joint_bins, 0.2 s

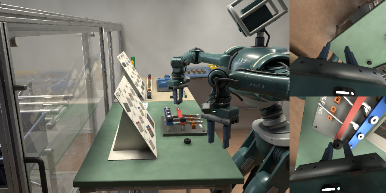R joints 96 58 -94 125 -87 89 -65, 366 -215 108, 0 -1 -100, 74 67 0, 30. L joints 82 97 -73 128 96 -96 -110, 298 403 134, 0 0 -100, 63 -78 0, 46. Torso joints 376. Base. Camera 506 1224 493, 3 -97 -24, -100 -2 -4

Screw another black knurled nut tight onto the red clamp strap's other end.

125 128 127 127 125 126 119 0 128 128 128 128 128 128 128 106 128 128 128 128
